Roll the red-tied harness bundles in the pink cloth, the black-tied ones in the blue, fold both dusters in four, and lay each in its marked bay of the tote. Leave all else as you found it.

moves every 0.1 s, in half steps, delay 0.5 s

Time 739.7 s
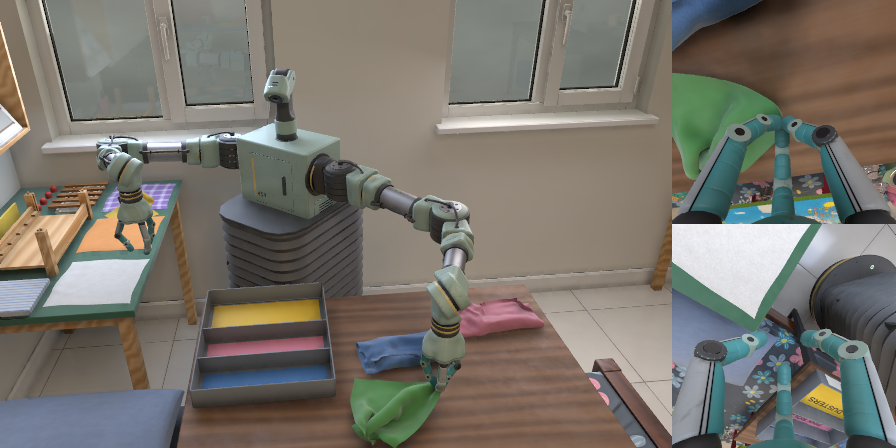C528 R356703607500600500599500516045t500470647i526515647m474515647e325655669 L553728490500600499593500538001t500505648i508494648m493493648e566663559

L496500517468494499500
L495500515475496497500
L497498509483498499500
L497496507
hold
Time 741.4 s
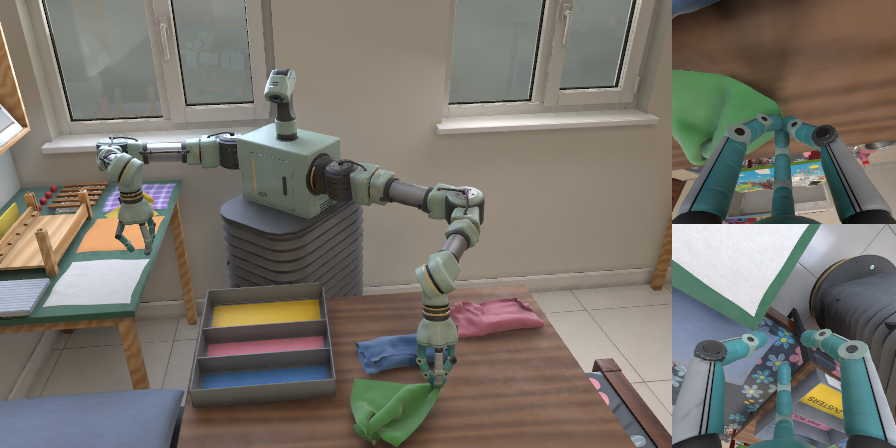C528 R358703605500600500598500517045t500470647i526515647m474515647e325655667 L553729493504596471591509541001t500505648i508494648m493493648e579661574

L418498472500510500500 B495507521
L412496471500512500500 B494507522
L407496469498512501500 B494507523
L403496467498512501500e450508440 B494507525
L397494466498512501500e445506436 B494508526
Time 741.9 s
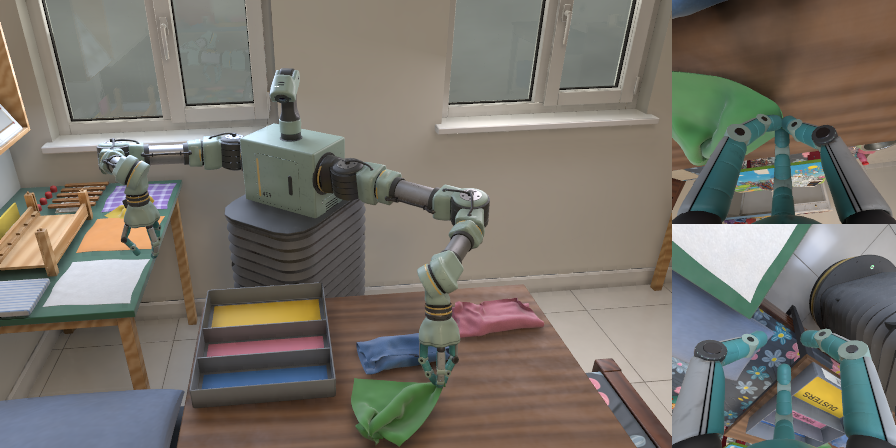C528 R365703599500600500597500523045t500470647i526515647m474515647e329654660 L554729494504596471591509542001t500505648i508494648m493493648e583662574

L396496464500512500500e440504432 B494509526
L394496464500514500500e437504431 B493509526
L396496464500514500500e436504434 B493508526
L396494464500514500500e435504435 B493508526
L397494466500512500500e438500440 B494508525
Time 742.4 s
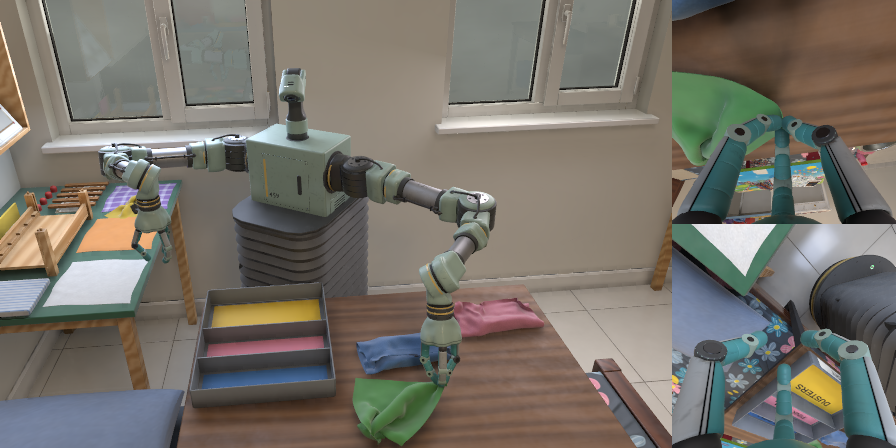C528 R374703592500600500595500530045t500470647i526515647m474515647e334654649 L555729494504595470590509542001t500505648i508494648m493493648e587664573

L400496467498512501500e435506439 B494508524
L406498468497512499500e441504445 B494507523
L410496470497512499500 B495507522
L416496473499510498500 B495506521
L422494474500510500500 B495506519
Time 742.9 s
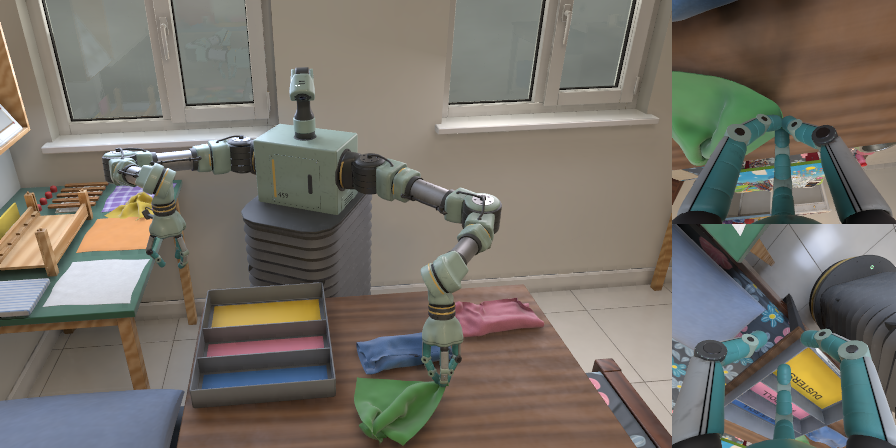C528 R386703585500600500592500539045t500470647i526515647m474515647e341654638 L556729494504596471590509542001t500505648i508494648m493493648e589664572

L430496476500508500500 B496505517
L438496481500508500500 B497504514
L446498482500506500500 B497503512
L455496486500506500500 B497503510
L466494491 B498503507
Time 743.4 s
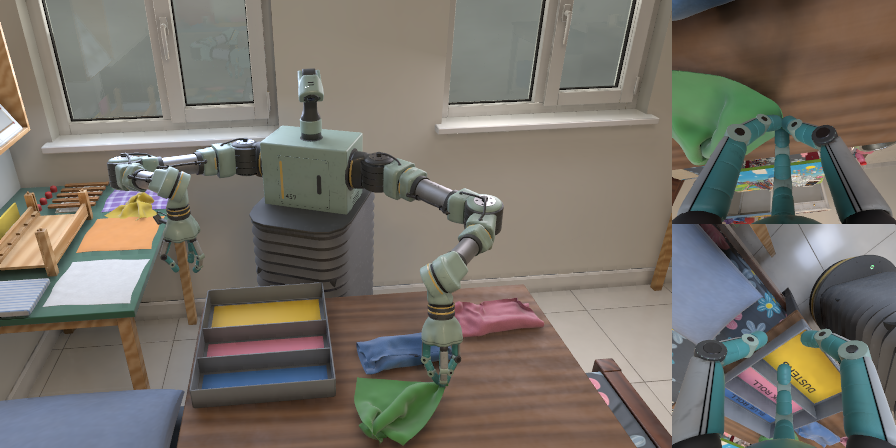C528 R397703579500600500589500546045t500470647i526515647m474515647e348655629 L555729494504595471590509542001t500505648i508494648m493493648e590665572

L478496495 B499502505
L482496495500502500500
L480498491500502500500
L474496493500504500500 B500501502
L470496493 B500503505
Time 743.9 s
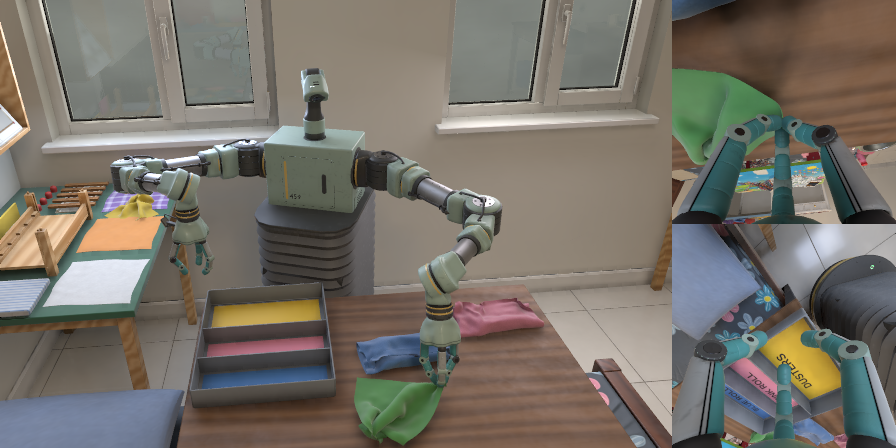C528 R402703577500600500587500549045t500470647i526515647m474515647e351655625 L554729494504596471591509541001t500505648i508494648m493493648e589665571

L468496494500504500500 B500504508
L462498493498504501500 B500505510
L452498492498506501500 B500506512
L441496493500508500500 B500507514
L431496492500508500500 B501508516
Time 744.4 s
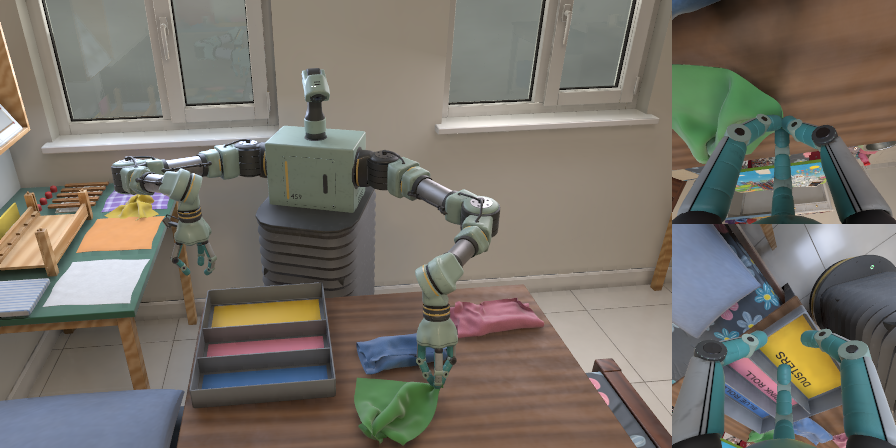C528 R404703576500600500587500550045t500470647i526515647m474515647e352655623 L552729493504596471591509541001t500505648i508494648m493493648e588665570

L424496489500510500500 B501509518
L416498487500510500500 B500510520
L410498486500510500500 B500511522
L404496488500512500500 B500512523
L399496487498512501500 B500512524
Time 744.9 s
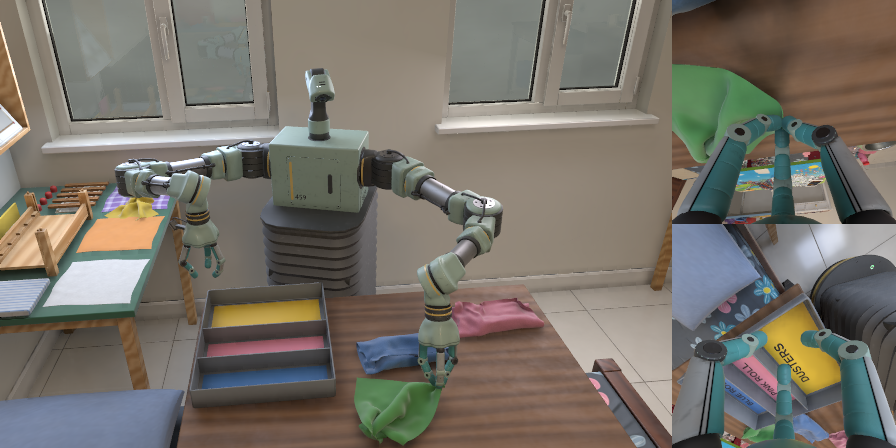C528 R412703571500600500584500554045t500470647i526515647m474515647e357655617 L553729493504596471591509541001t500505648i508494648m493493648e589666570

L393498485500512500500 B500513524
L389498486500512500500 B500513525
L388496484499514498500 B501513526
L387498482499514498500 B500513527
L385496483497514499500 B500514527
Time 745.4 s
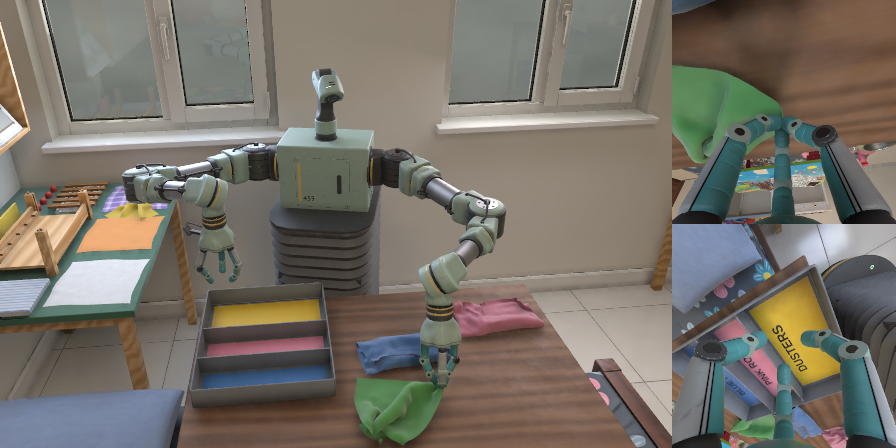C528 R425703565500600500580500560045t500470647i526515647m474515647e367655606 L554729493503596471591509541001t500505648i508494648m493493648e591666569

L385498483498514501500 B500514526
L389496486498514501500 B501513526
L390498485500514500500 B500512525
L390498485500512500500 B500512524
L394496487500512500500 B500512523
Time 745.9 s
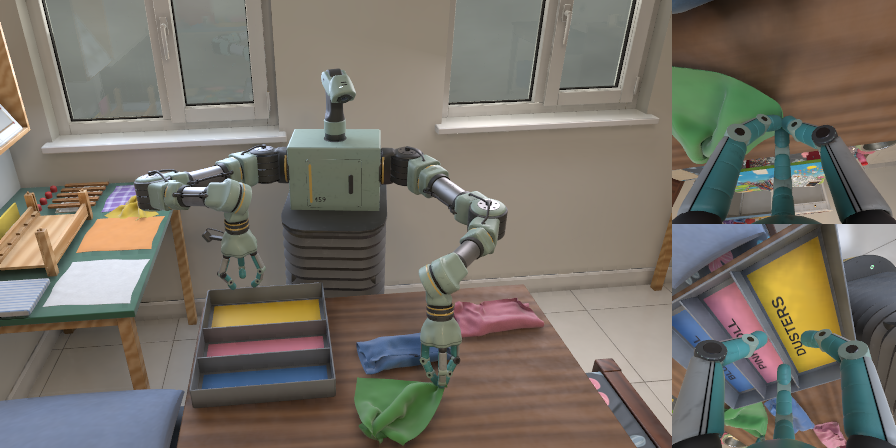C528 R439703558500600501575500567045t500470647i526515647m474515647e379655594 L555729493504596471591508541001t500505648i508494648m493493648e592666569

L401496487498512501500 B501512523
L408496486498512501500 B500511521
L416498487498510501500 B500510519
L420496490500510500500 B500509517
L428496491500508500500 B500508516
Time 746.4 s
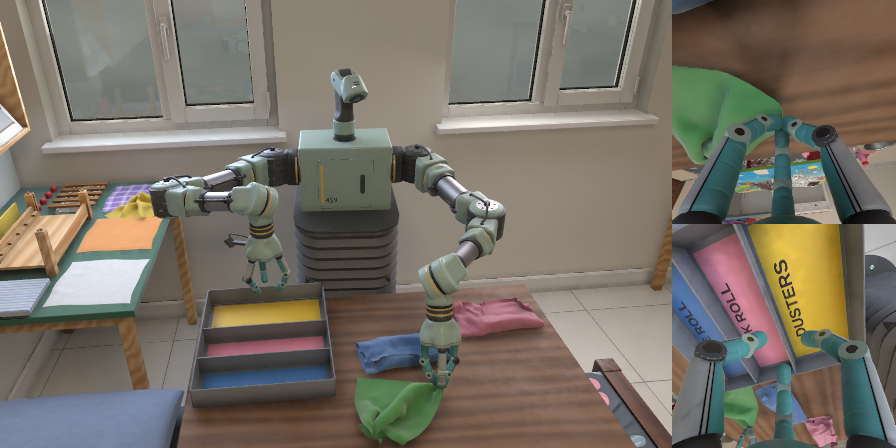C528 R454703553500600500569500573045t500470647i526515647m474515647e392655584 L554729493504596471591509541001t500505648i508494648m493493648e590667570

L436496493500508500500 B500507514
L446498494 B500506512
L457496496500504500500 B501504509
L467498497500504500500 B500503507
L476498499 B500502505
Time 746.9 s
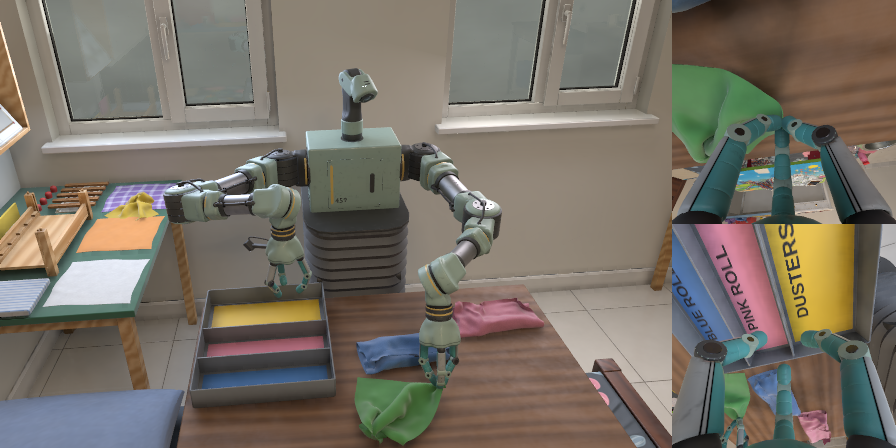C528 R467703550500600500563500577045t500470647i526515647m474515647e402655577 L553729493504596471591509541001t500505648i508494648m493493648e588667571

hold
hold
hold
L501496502
hold
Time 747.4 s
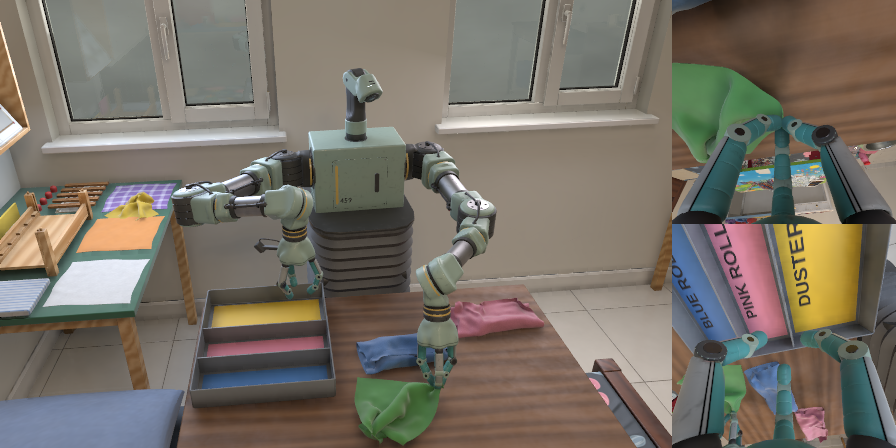C528 R472703549500600500561500579045t500470647i526515647m474515647e407655573 L552729493504596471591509540001t500505648i508494648m493493648e585667572

hold
hold
hold
R511498495500508500500t500501500i499500500m501499500
R520498487500516500500
R536500475500530500500
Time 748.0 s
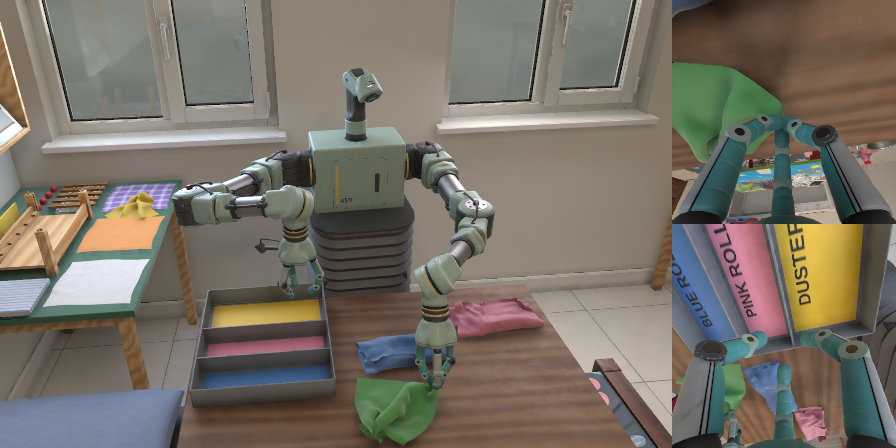C528 R472703549500600500561500579045t500470647i526515647m474515647e407655573 L552729492504596471591509540001t500505648i508494648m493493648e584667572

R547500465500540500500
R554502458498548501500
R556504454498550501500
R556508454498552501500
R554510454500552500500
R552512455500552500500
R549514454500552500500
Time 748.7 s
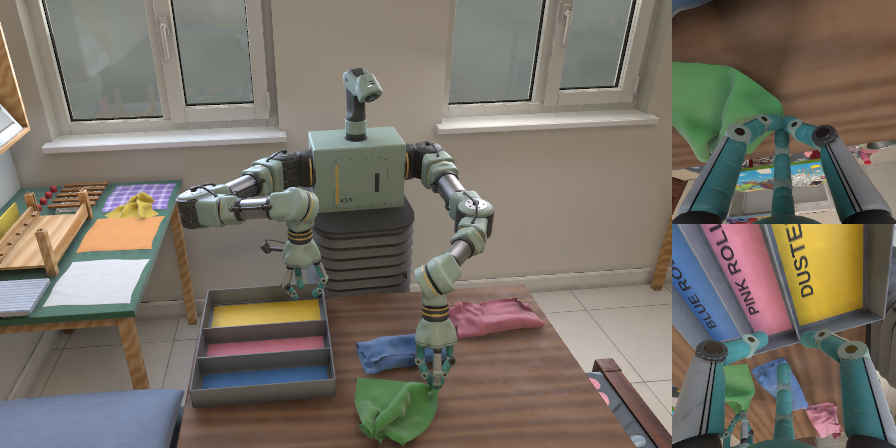C528 R478703544500600501575499566043t500471646i525515647m474515646e414656569 L552729492504596471591509540001t500505648i508494648m493493648e584667572

R549516454497552499500
R547516455497554499500
R545516455497554499500
R542516454498554501500
R540520455498552501500
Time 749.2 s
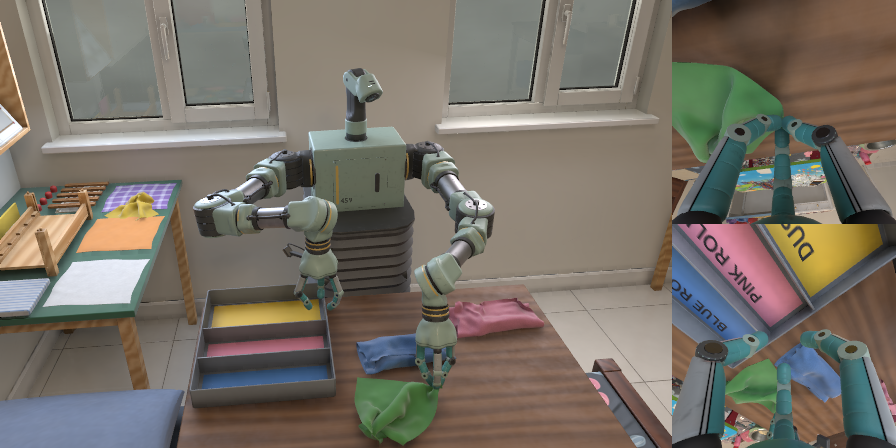C528 R488706535500600501593500537043t500471646i525515647m474515646e425658563 L552729492504596471591509540001t500505648i508494648m493493648e584667572

R539522454498552501500
R537524455499552498500
R535528454499552498500
R533534455500552500500
R531538456498552501500
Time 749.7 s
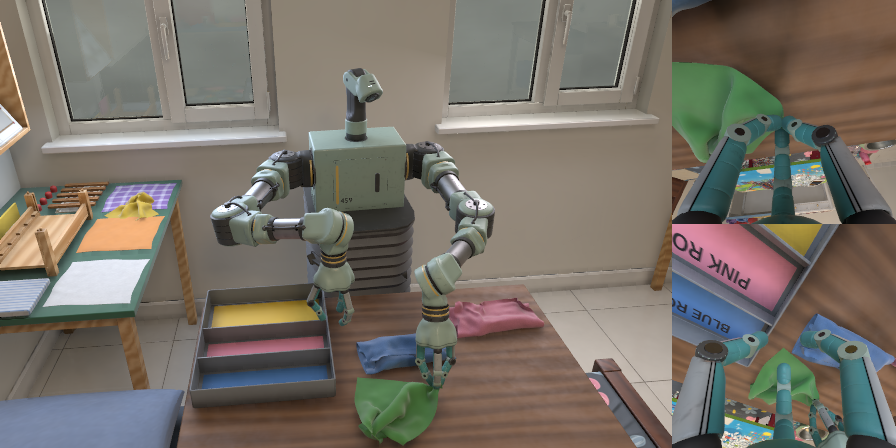C528 R497710526500600500600500501043t500471646i525515647m474515646e437662559 L552729492504596471591509540001t500505648i508494648m493493648e584667572

R531542456498552501500
R530546457498552501500
R527548457497552499500
R525548458499550498500
R521544465499544498500
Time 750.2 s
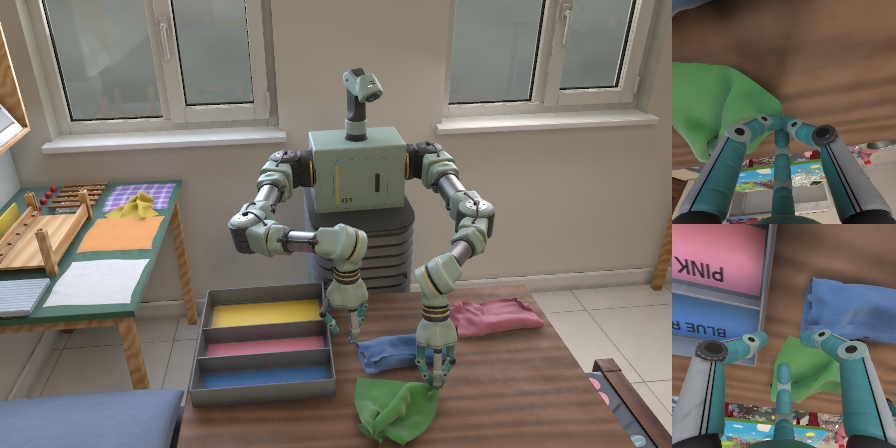C528 R504716516500600501594500467043t500471646i525515647m474515646e448666557 L552729492504596471591509540001t500505648i508494648m493493648e585667572

R516534473500534500500
R509522485498522501500
hold
hold
hold
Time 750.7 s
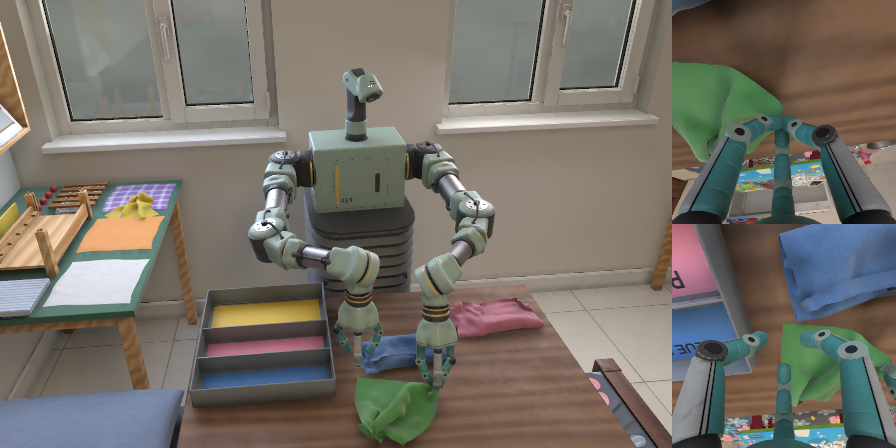C528 R509724508500600500580500439043t500471646i525515647m474515646e459672557 L552729492503596471591509540001t500505648i508494648m493493648e585667572

hold
hold
hold
R498498504
hold
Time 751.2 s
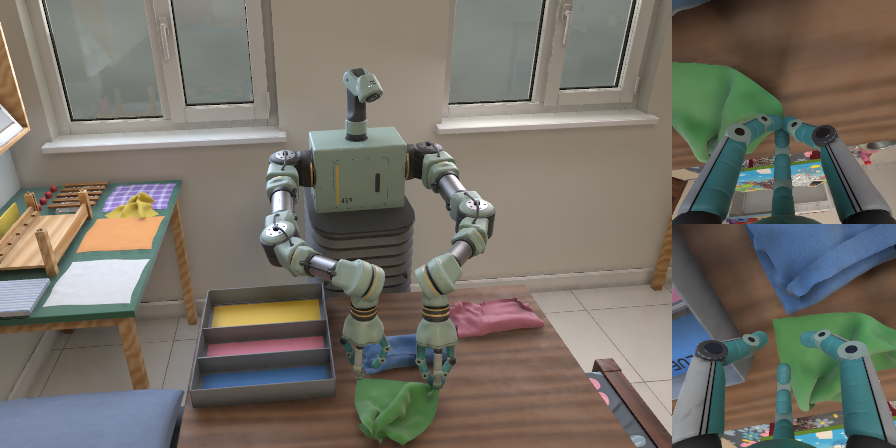C528 R511728505500600500571500430043t500471646i525515647m474515646e463674557 L552729492503596471591509540001t500505648i508494648m493493648e585667572

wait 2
R501514502500508500500
R504530502500514500500
R504546502500520500500
R505550504500522500500
R502542503500518500500
R502534503
R501522502
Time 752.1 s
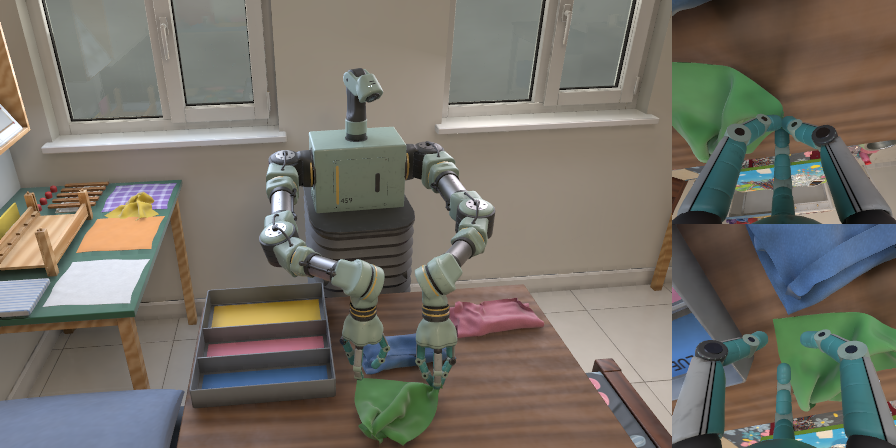C528 R510729505500600500570500429043t500471646i525515647m474515646e463675557 L552729492503596471591509540001t500505648i508494648m493493648e585667572

R499514503
R499508503
hold
hold
hold
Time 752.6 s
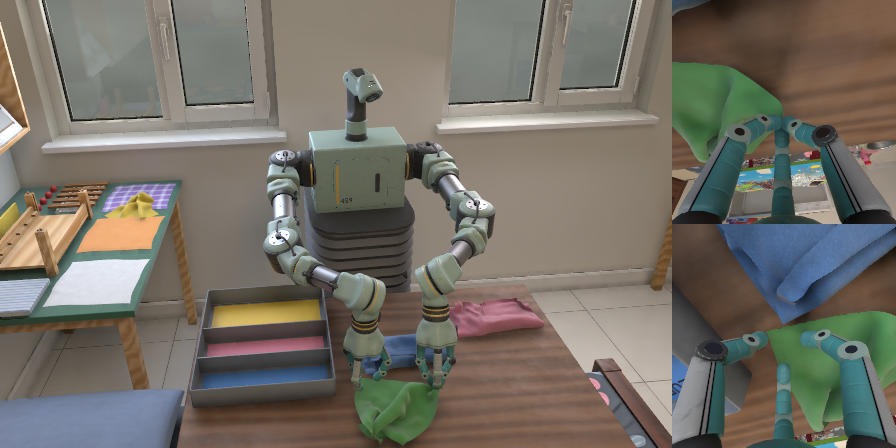C528 R511738505500600500562500421043t500471646i525515647m474515646e465680558 L552729492503596471591509540001t500505648i508494648m493493648e585667572

Rt500505500i496497500m504498500
hold
R498502504t500505500m504498500
Rt500505500i496498500m504498500
Rt500505500i496498500m504498500
Rt500505500m504498500
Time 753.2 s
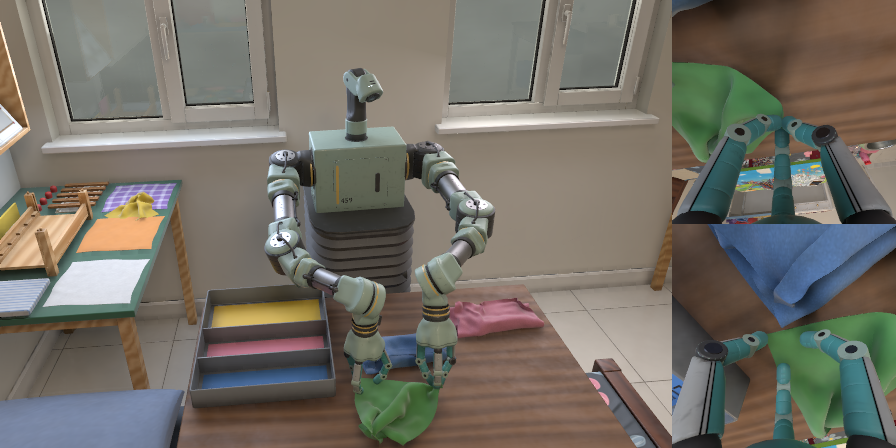C528 R511739505500600500561500421039t500473647i524514646m476513646e465681559 L552729492503596471591509540001t500505648i508494648m493493648e584667572

Rt500505500i497498500m504498500
Rt500505500i497498500m504498500
Rt500505500i497498501
Rt500505500i497498501m503498501
Rt500505500i497498501m503498501
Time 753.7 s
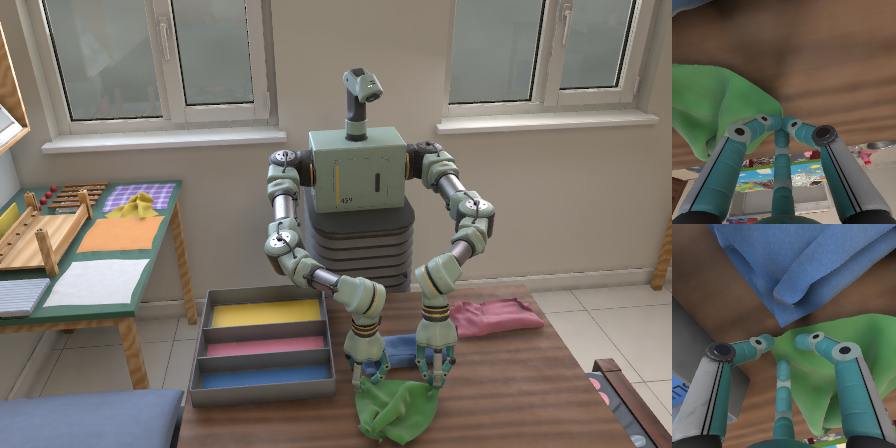C528 R511739505500600500562500421025t500481647i518511646m481511646e465681559 L552729493503596471591509540001t500505648i508494648m493493648e584667572

Rt500505500i496498500m504498500
Rt500505500i496497500m505498500
Rt500505500i496497500m505498500
Rt500505500i496497500m505498500
Rt500506500i495497500m505497500
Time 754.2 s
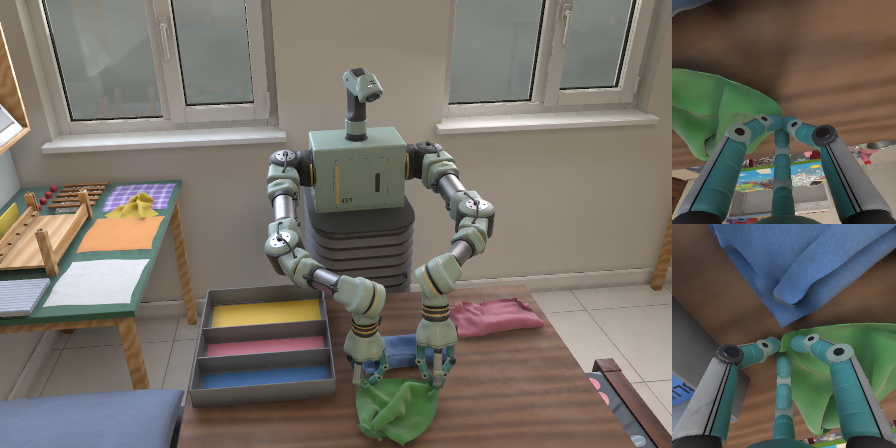C528 R511739505500600500562500421015t500487647i515509647m485508647e465681559 L552729493503596471591509540001t500505648i508494648m493493648e584667572

Rt500507499i494497499m501499499
Rt500507496i493496496m508495496
Rt500517490i481488487m520488487
Rt500525484i471483478m530482478
Rt500527482i469482475m533480474
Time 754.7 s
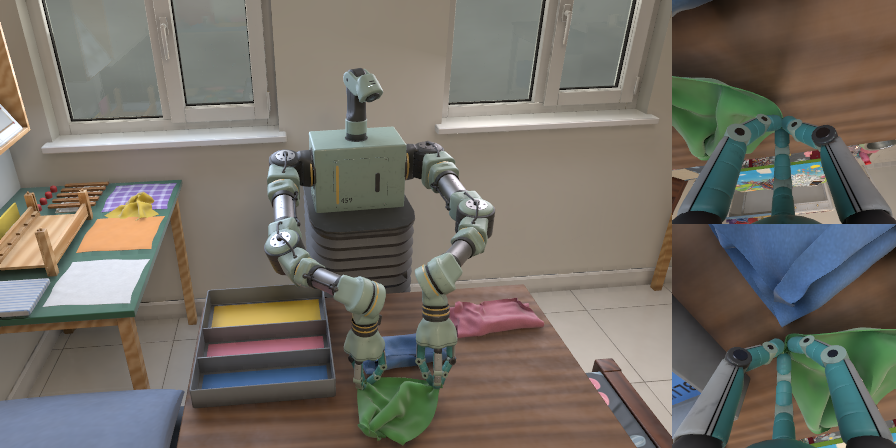C528 R511739505500600500561500421008t500492648i512507648m488507648e465681559 L552729493503596471591509540001t500505648i508494648m493493648e584667572

hold
hold
hold
hold
hold
R499498503500498500500 L500496504
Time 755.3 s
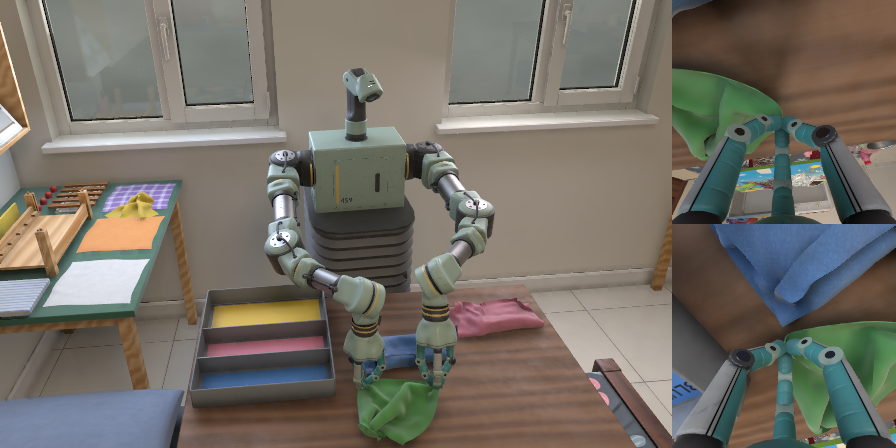C528 R511739505500600500561500421002t500494647i508505646m491508647e465681559 L552729493503596471591509540001t500505648i508494648m493493648e584667572

R499492503 L500494504500498500500
R498482501500496500500 L503490505500496500500
R497474499500494500500 L504486507499494503500
R497466499500494500500 L504484507499492503500
R497460499500494500500 L504482509499492503500
R497458499500494500500 L503480508499492503500
R496458498500494500500 L505480508499492503500
R497460499500494500500 L504482507499492503500
R499462498500494500500 L504484507
R500466500 L503486508501494502500
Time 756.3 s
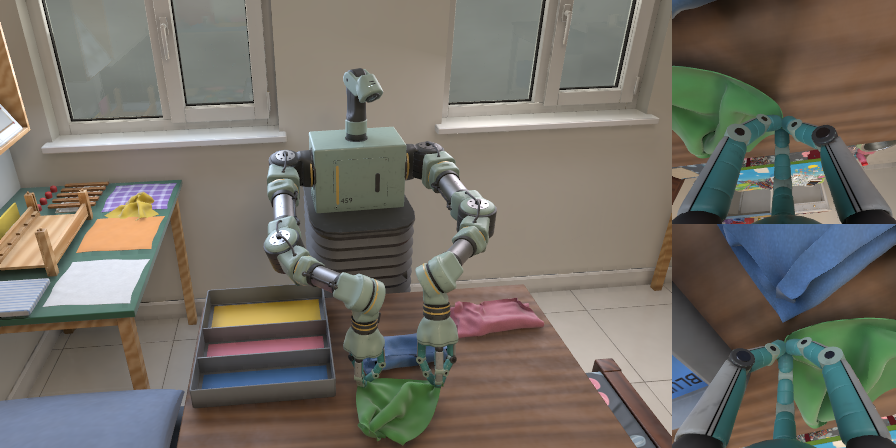C528 R511735504500600500564500423001t500495647i508505646m492508647e464678558 L553727493503596471589510544001t500505648i508494648m493493648e586666572

R497474499500496500500 L503488508
R498482501 L502492506500496500500
hold
hold
R499496503
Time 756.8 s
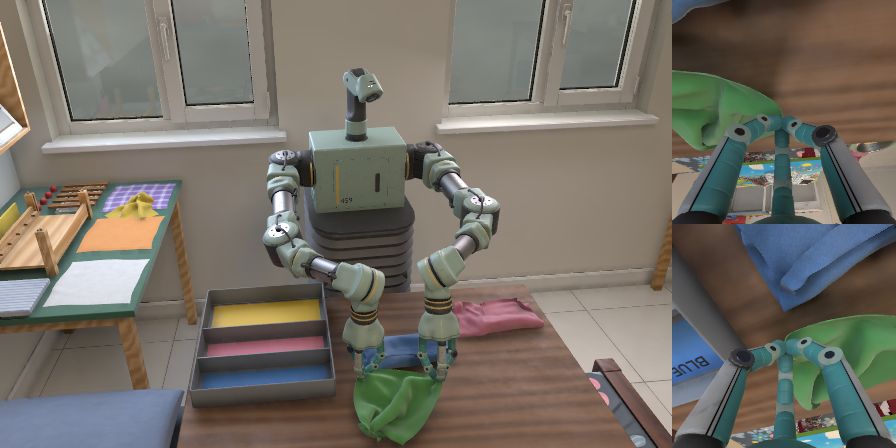C528 R511728504500600500567500425001t500495647i508505646m492507647e465673557 L553724494503596471587512547001t500505648i508494648m493493648e588664572

L499496503
hold
hold
hold
L500496504
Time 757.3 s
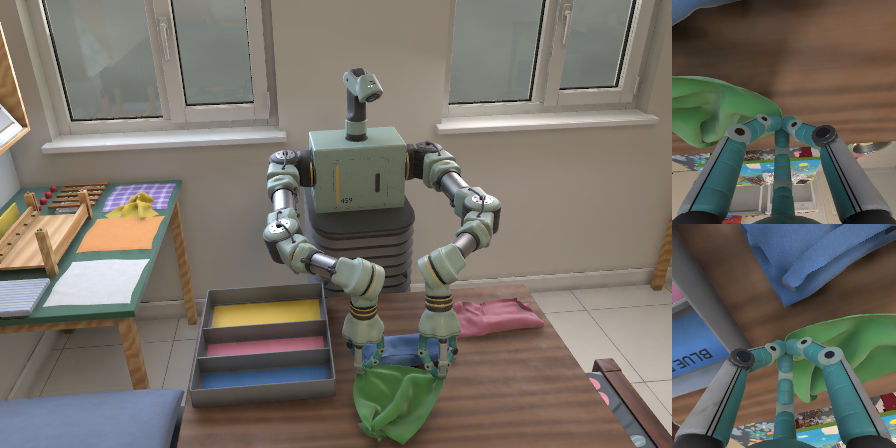C528 R511726503500600500568500426001t500495647i508505646m492507647e465671557 L554723494504596471586511549001t500505648i508494648m493493648e588664572

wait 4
L500498504
hold
hold
R499484498496498500500 L502486503498498501500
R500466493490496499500 L502470503499494503500
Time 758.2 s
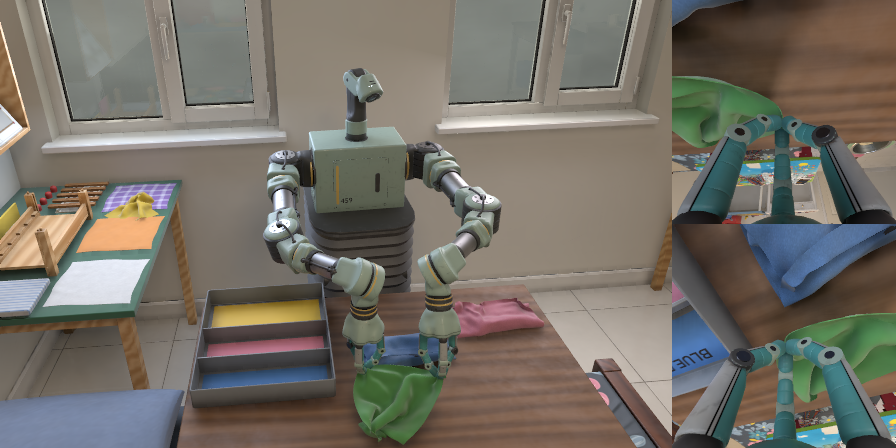C528 R511726503500600500568500426001t500495647i508505646m492507647e465671557 L554723494504596471586511549001t500505648i508494648m493493648e588664572

R500442486483492499500 L505448504499488506500
R501422483478490500500 L507430507499484506500
R501410483476488499500 L509418511499480506500
R501406483474488500500 L509414513499478506500
R501404487473486498500 L510412515500478507500
R501404490473486498500 L508412516500478507500
R500404496476486499500 L509410518500480507500
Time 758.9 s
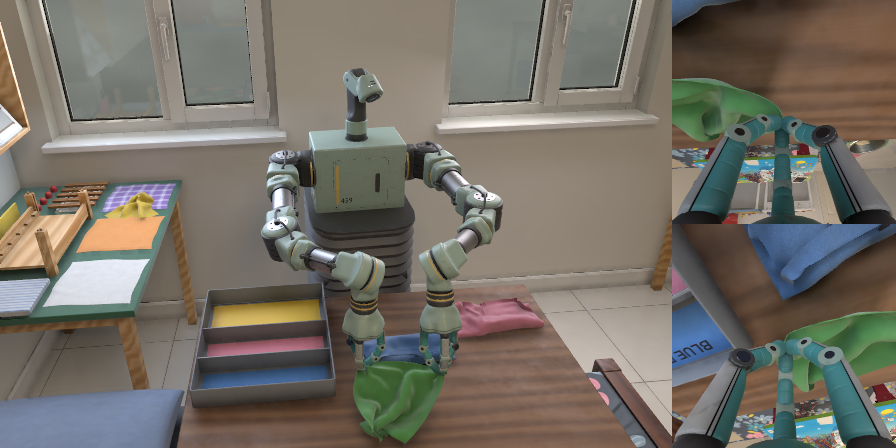C528 R511719501500600494570495429001t500495647i508505646m492507647e463668557 L554718495503595470584514553001t500505648i508494648m493493648e590661573

R498404501480488499500 L509408518500482504500
R499402506486490500500 L510404522500484504500
R499398510 L510400527499488503500
R501396513497494502500 L509396532499488503500
R503398519 L509396537499490503500
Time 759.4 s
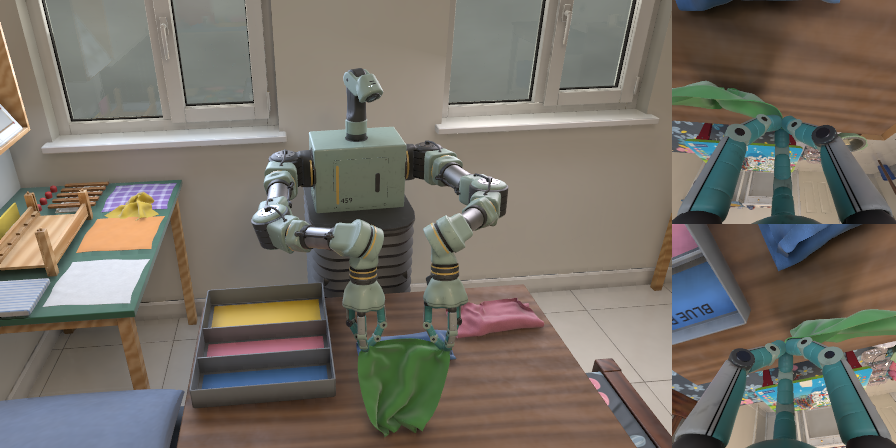C528 R511701497502597476576483437001t500495647i508505646m492507647e457659557 L556701497503596471574517564001t500505648i508494648m493493648e592651574

R503406524501496502500 L510404541499490503500
R503416527500496500500 L509416547499492503500
R502432532500496500500 L507432552499492503500
R503446541 L504446559
R500458555 L504458569
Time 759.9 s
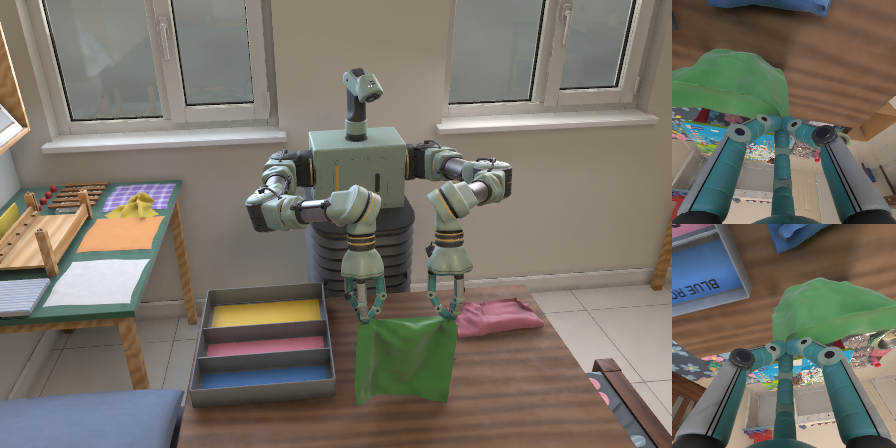C528 R511681499503596471579480443001t500495647i508505646m492507647e457647558 L558681502504595471567519571001t500505648i508493648m493493648e594639577

R499468572 L501466580
R498474589 L500474593
R498480601 L499478598
R498484596 L497484592
R498490582 L498490575
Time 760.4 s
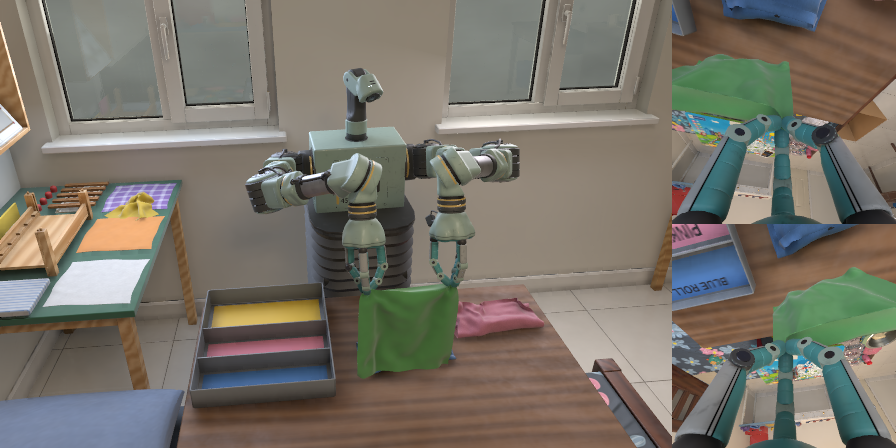C528 R512670505504596471580480444001t500495647i508505646m492507647e456638560 L559669511504595470564521574001t500505648i508493648m493493648e600631582

R498494553 L498494549
hold
hold
hold
hold
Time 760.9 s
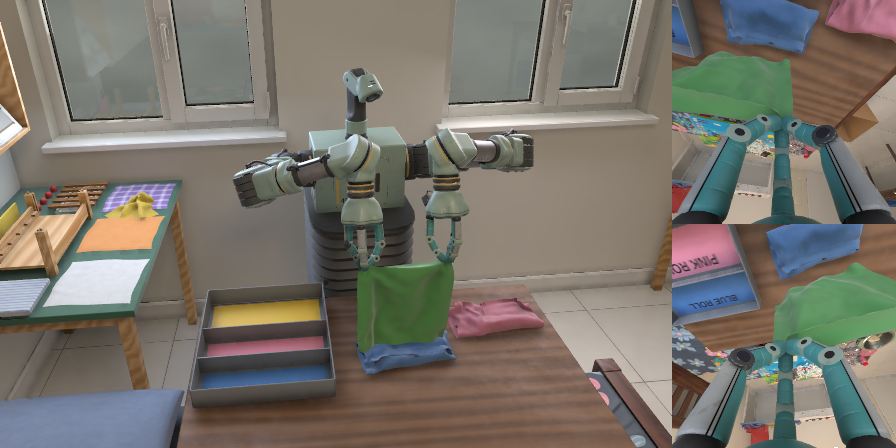C528 R512666523504595470580479444001t500495647i508505646m492507647e448636561 L559666529504595470564521574001t500505648i508493648m493493648e610628588

hold
hold
hold
hold
hold
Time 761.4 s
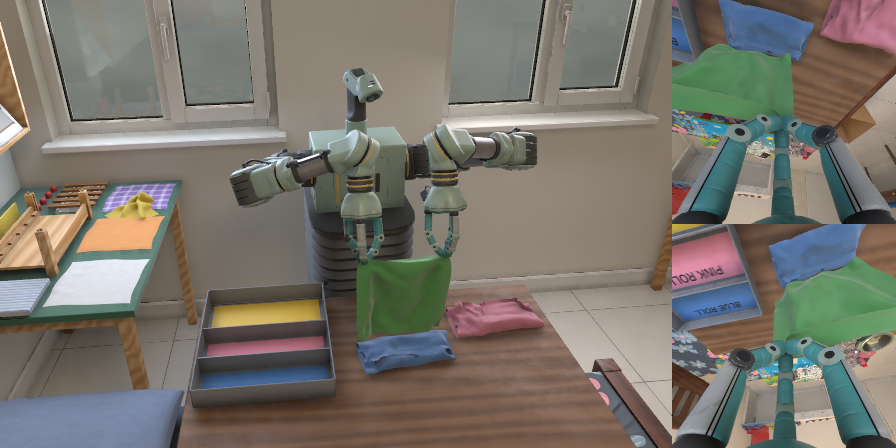C528 R512666525504596471580480444001t500495647i508505646m492507647e447636561 L559666531504595470564520574001t500505648i508493648m493493648e611628589

hold
hold
hold
hold
hold
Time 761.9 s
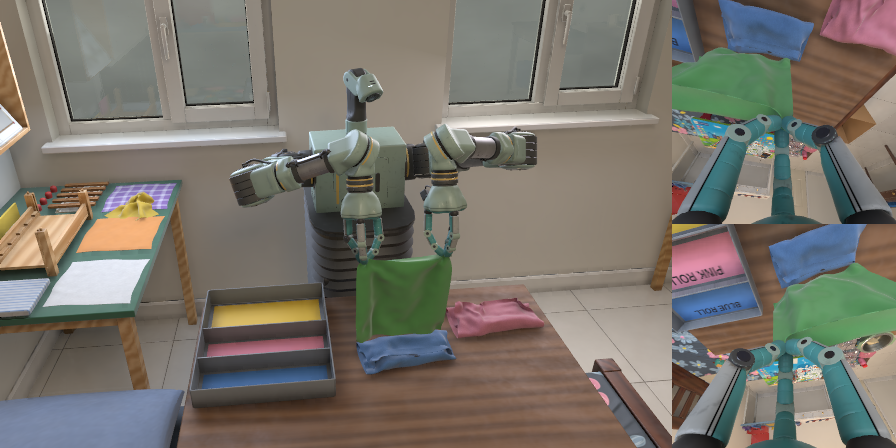C528 R512666525504596471580480444001t500495647i508505646m492507647e447636561 L559666531504595471564520574001t500505648i508493648m493493648e611628589

hold
hold
hold
hold
hold
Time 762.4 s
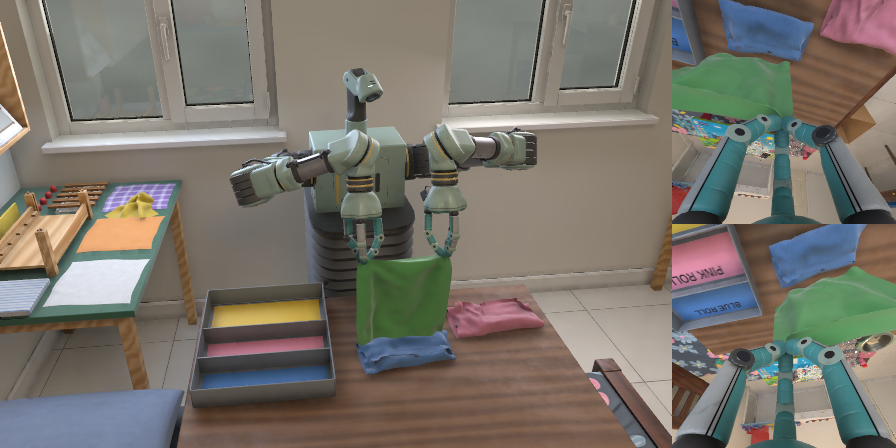C528 R512666525504596471580480444001t500495647i508505646m492507647e447636561 L559666531504595471564520574001t500505648i508493648m493493648e611628589

hold
hold
hold
hold
hold
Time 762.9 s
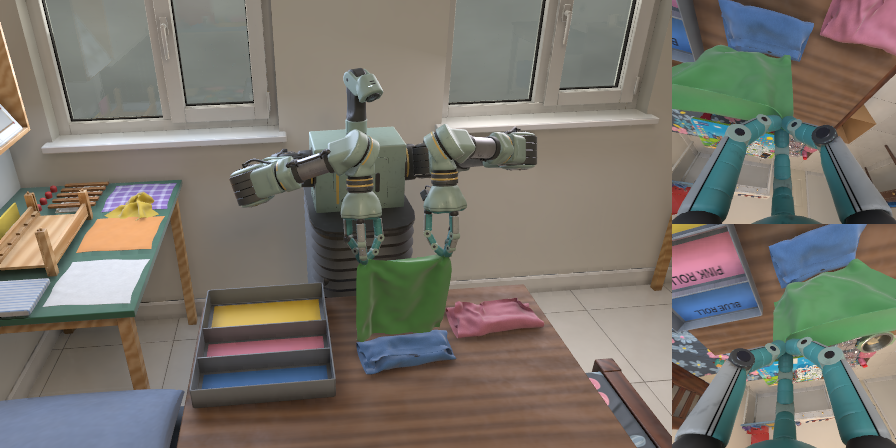C528 R512666525504596471580480444001t500495647i508505646m492507647e447636561 L559666531504595471564520574001t500505648i508493648m493493648e611628589

hold
hold
hold
hold
hold
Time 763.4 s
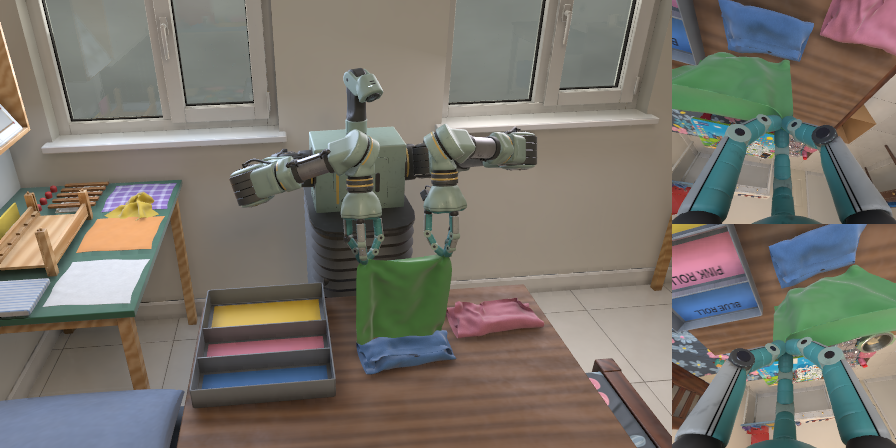C528 R512666525504596471580480444001t500495647i508505646m492507647e447636561 L559666531504595471564520574001t500505648i508493648m493493648e611628589

B500503500
B500511500
B500522500
B500535500
B500547500
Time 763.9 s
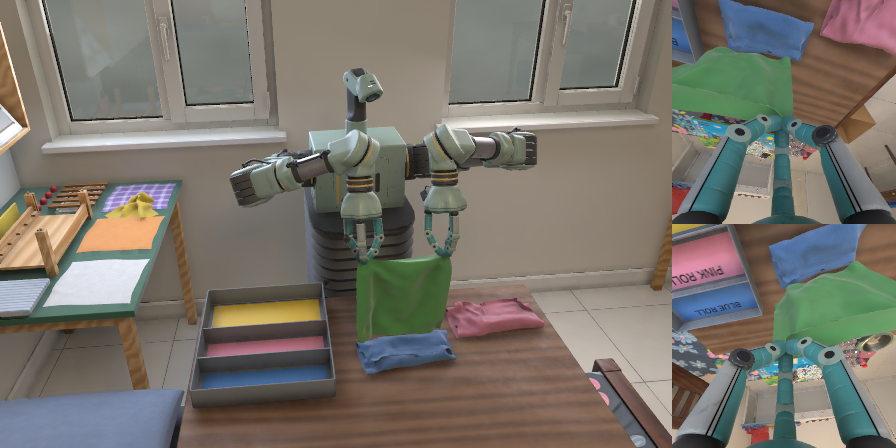C528 R512666525504596471580480444001t500495647i508505646m492507647e447636561 L559666531504595471564520574001t500505648i508493648m493493648e611628589

B500557500
B500563500
B500568500
B500570499
B500571499
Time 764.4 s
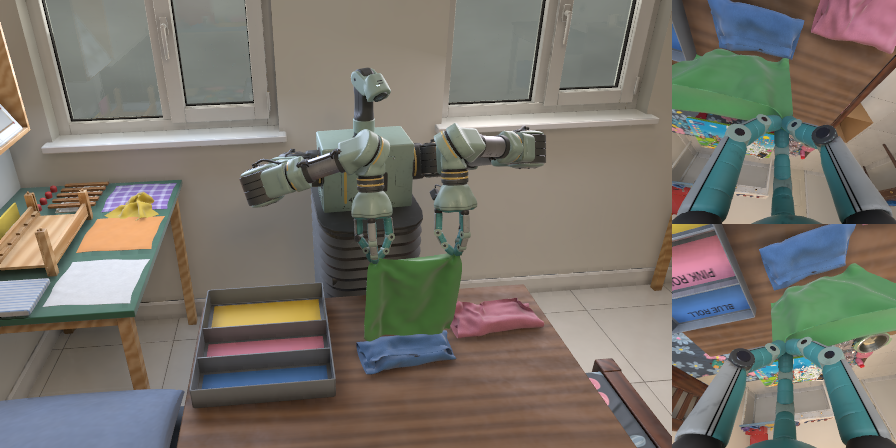C528 R523666526504596471580479444001t500495647i508505646m492507647e460636563 L571666532504595471564520574001t500505648i508493648m493493648e624628591

B500569500
B500564500
B500557500
B500548500
B500537500
